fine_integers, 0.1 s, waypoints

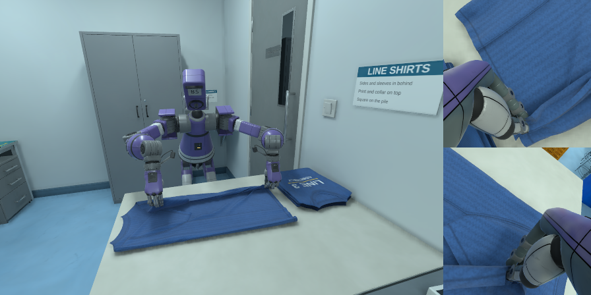R 681 -218 871, -21 0 -98, 98 -1 -21, 0, tips 15 37 125, 22 51 126, 6 50 125, -13 47 122. L 590 284 840, -49 0 -87, -87 1 49, 0, tips 15 -37 125, 22 -50 126, 6 -51 126, -13 -47 122. Base. Camera 1464 -113 1334, -94 19 -30, 20 98 -2
68066,-21828,87092,-21150,-21025,2274,0,1496,3737,12487,2155,5068,12577,587,5012,12523,-1271,4734,12202,59008,28396,84018,19253,-19397,-5040,0,1534,-3703,12540,2153,-5046,12570,586,-5087,12616,-1255,-4687,12174,0,0,0

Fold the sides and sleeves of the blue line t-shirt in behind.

70616,-21841,85092,-21129,-20988,2281,0,2069,7701,10312,1834,2668,11349,490,3902,11839,-1271,4727,12202,59440,28511,83618,19153,-19259,-5311,43,2010,-7870,10268,1802,-2575,11244,455,-3814,11948,-1255,-4681,12175,6,-1,0
